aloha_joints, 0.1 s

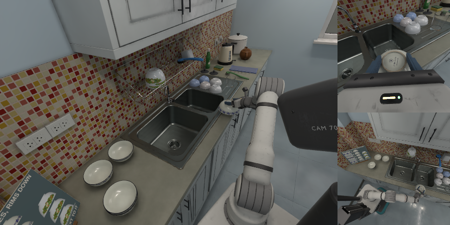R joints 66 47 90 100 46 50, 503 -596 921, 88 -22 -43, -26 -97 -2, 71. Torso joints 446. Base. Camera -4 398 1630, 63 -50 -59, -67 -74 -8
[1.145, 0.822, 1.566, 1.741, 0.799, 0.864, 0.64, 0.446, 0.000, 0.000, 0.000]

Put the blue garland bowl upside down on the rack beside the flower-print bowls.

[1.121, 0.759, 1.599, 1.717, 0.789, 0.907, 0.54, 0.446, 0.000, 0.000, 0.000]
